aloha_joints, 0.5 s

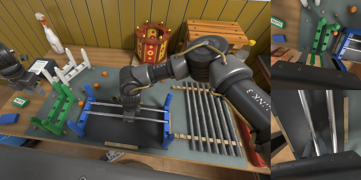R joints 85 -14 -115 90 -64 -5 -77, 391 78 88, -1 3 -100, 100 1 -1, 20. L joints 114 76 -120 117 -81 2 -49, 385 500 229, 0 1 -100, 1 -100 -1, 43. Torso joints 850. Base. Head 9 54. Camera 123 11 716, 57 9 -81, 15 -99 0
[1.986, 1.319, -2.095, 2.047, -1.420, 0.027, -0.853, 0.39, 1.482, -0.246, -2.010, 1.567, -1.121, -0.087, -1.343, 0.18, 0.850, 0.000, 0.000, 0.000, 0.150, 0.950]

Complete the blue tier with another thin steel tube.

[1.986, 1.317, -2.095, 2.050, -1.419, 0.026, -0.848, 0.39, 1.548, -0.186, -1.943, 1.678, -1.176, -0.067, -1.216, 0.18, 0.851, 0.000, 0.000, 0.000, 0.149, 0.950]
